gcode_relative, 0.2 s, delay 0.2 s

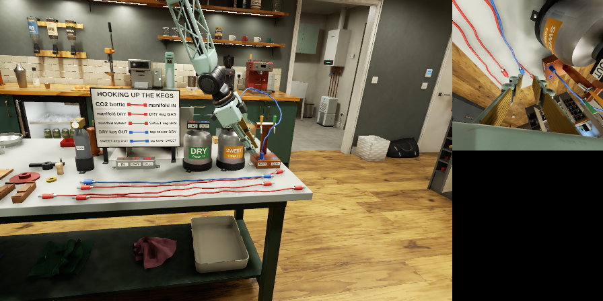R 929 448 149, 56 11 -82, 33 88 35, 31. Camera 613 -580 497, 18 93 -33, 98 -18 5

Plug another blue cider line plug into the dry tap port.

G91 G1 X3.9 Y-3.3 Z-14.0 A-5.5 B-3.1 C5.3 S30.5
